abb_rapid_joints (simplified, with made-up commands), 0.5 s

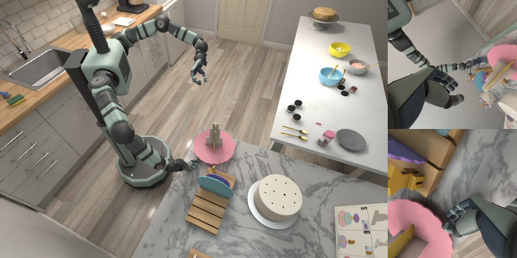R joints 94 64 20 78 -20 -20 79, 505 -417 41, 73 66 -19, -7 -20 -98, 14, tips 12 26 104, 17 52 106, 3 52 105, -11 53 102. L joints 116 1 24 59 -63 -39 -126, 555 -113 358, 45 -81 -38, 90 40 19, 19, tips 13 -23 105, 18 -55 105, 4 -55 105, -11 -56 102. Torso joints 816. Base. Camera 502 -957 1024, 0 62 -79, 100 -4 -3
T_ROB_R: MoveAbsJ [94.3,63.9,19.8,77.9,-19.6,-20.1,78.7], v10, fine, tool0;
T_ROB_R: g_MoveTo 13.6;
T_ROB_R: Set_thumb [12.4,26.1,104.3];
T_ROB_R: Set_index [17.4,52.3,105.6];
T_ROB_R: Set_middle [3.0,52.3,105.5];
T_ROB_R: Set_ring [-10.7,52.8,102.5];
T_ROB_L: MoveAbsJ [115.6,0.5,23.6,58.6,-63.1,-38.9,-125.8], v10, fine, tool0;
T_ROB_L: g_MoveTo 19.4;
T_ROB_L: Set_thumb [12.8,-23.2,104.7];
T_ROB_L: Set_index [17.8,-55.3,105.3];
T_ROB_L: Set_middle [3.6,-55.0,105.3];
T_ROB_L: Set_ring [-10.6,-55.6,102.2];
Set_torso [816.3];
Set_base [0.0,0.0,0.0];

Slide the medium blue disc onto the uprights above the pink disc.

T_ROB_R: MoveAbsJ [131.7,69.1,5.4,97.9,15.0,-5.8,66.3], v300, fine, tool0;
T_ROB_R: g_MoveTo 13.8;
T_ROB_R: Set_thumb [12.4,26.0,104.5];
T_ROB_R: Set_index [17.4,52.1,105.6];
T_ROB_R: Set_middle [3.1,51.8,105.5];
T_ROB_R: Set_ring [-10.6,52.3,102.5];
T_ROB_L: MoveAbsJ [115.5,0.6,23.6,58.5,-63.1,-38.9,-125.8], v10, fine, tool0;
T_ROB_L: g_MoveTo 19.8;
T_ROB_L: Set_thumb [12.7,-23.1,104.7];
T_ROB_L: Set_index [17.8,-55.7,105.2];
T_ROB_L: Set_middle [3.6,-55.2,105.3];
T_ROB_L: Set_ring [-10.6,-56.1,102.2];
Set_base [0.2,0.2,0.0];
